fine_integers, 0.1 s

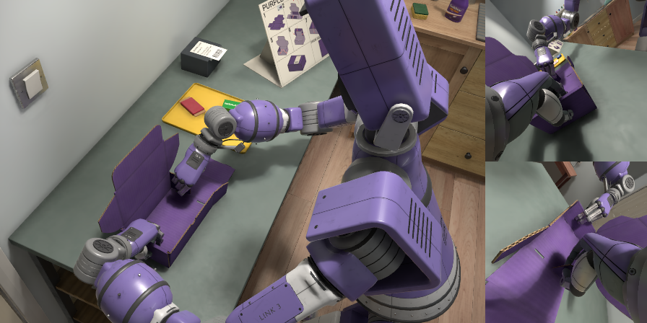R 480 -56 33, 35 -3 -94, 9 100 0, 0, tips 17 36 106, 20 50 107, 6 45 61, -10 44 55. L 472 155 45, -1 -23 -97, 12 97 -23, 13, tips 16 -36 122, 23 -64 125, 6 -64 123, -10 -43 55. Base. Camera 154 612 994, 16 -64 -75, -94 -33 8
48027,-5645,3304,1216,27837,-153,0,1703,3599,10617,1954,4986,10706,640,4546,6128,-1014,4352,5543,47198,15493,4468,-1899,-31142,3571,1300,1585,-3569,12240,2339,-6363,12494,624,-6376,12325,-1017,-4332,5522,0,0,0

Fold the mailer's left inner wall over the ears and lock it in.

48152,-5701,3002,1228,27895,-167,0,1976,5284,9668,2337,3415,9331,631,4497,6259,-1012,4307,5582,47178,15839,4382,-1857,-30917,4103,10,1785,-5569,11440,2139,-4963,12094,524,-5276,12025,-1019,-4331,5543,3,3,-1
